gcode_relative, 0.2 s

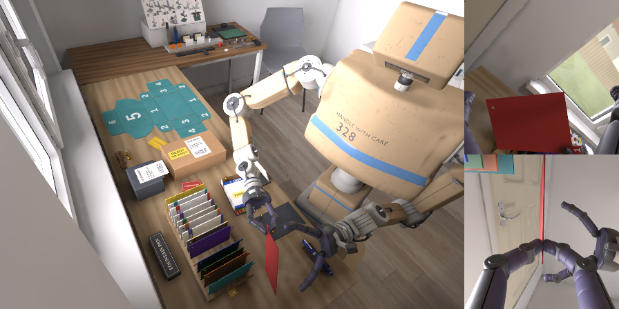R 478 -59 191, 57 82 5, -82 57 -2, 0, tips 0 -5 145, 0 7 146. L 513 53 234, 95 -31 -3, -18 -61 77, 126, tips 0 91 136, 0 -90 137. Base. Camera 861 111 914, -52 -45 -72, -70 71 7

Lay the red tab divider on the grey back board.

T1 G91 G1 X11.8 Y13.7 Z31.4 A9.1 B8.9 C-4.4 S0.0
